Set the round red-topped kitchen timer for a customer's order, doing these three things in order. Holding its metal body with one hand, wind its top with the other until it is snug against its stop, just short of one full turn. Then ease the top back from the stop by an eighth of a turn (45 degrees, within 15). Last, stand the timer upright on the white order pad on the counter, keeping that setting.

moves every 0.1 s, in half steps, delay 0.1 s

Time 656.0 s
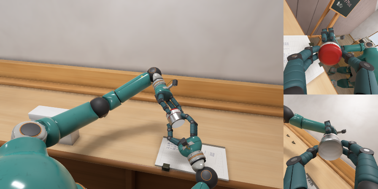C526 R534623435468461586577437500053t500463645i512533646m488533646e512680333 L531617445532539414434443450053t500535645i512466646m488463647e451624466

L498500499494494518500
L498502499497498507500
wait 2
Rt500513498i500491498m500492499
Rt500501500i500499500m500499500
Rt500499500i500502500m500502500
Rt500498500i500503500m500503500 L498500499
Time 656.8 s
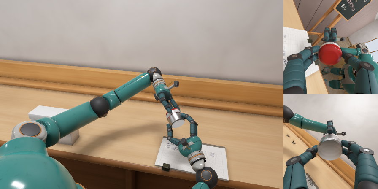C526 R534623435468461586577437500056t500460645i512533646m488533646e512680333 L531617445532539413443435450053t500535645i512466646m488463647e450624466

Rt500498500i500505500m500505500
Rt500496500i500508500m500508500
Rt500496500i500507500
Rt500497500m500505500
Rt500498500i500503500
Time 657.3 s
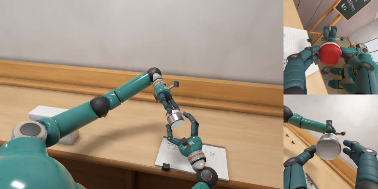C526 R534623436469461587577437500069t500455645i512541646m488541646e512680333 L531617444531539413443435450053t500535645i512466646m488463647e450624466

Rt500500501
R500502498t500494500i500508500m500508500 L499498504
R503504493t500495500 L497496513502500501500
R504508483 L498496517513500503500
R508512472t500499500i500503500m500503500 L501496512524500507500
R509516461 L502500508535500510500
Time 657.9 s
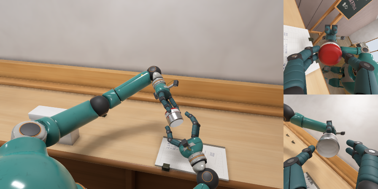C526 R535624434469461587577437500083t500449646i512549646m488549646e512681332 L530617447531543415444436448053t500535645i512466646m488463647e451621465

R510518455 L501506506542500513500
R507518451 L503512505546500514500
R503520450 L504516501547502516500
R501518452 L507520496547502516500
R498516455 L509526494544502514500
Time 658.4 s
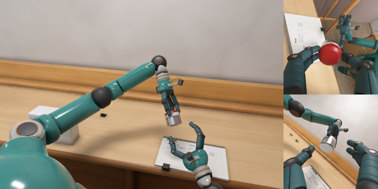C526 R537628422469461587577437500084t500449646i512550646m488550646e510686323 L531620449523575438451454426053t500535645i512466646m488463647e455609462

R495514462 L507532494544502514500e511470485
R493510469 L507538494547502516500e512474483
R495506477 L506542492546500514500e514480482
R496502484e500500484 L507546488544502514500e515482478
R498502492 L508556490540502513500
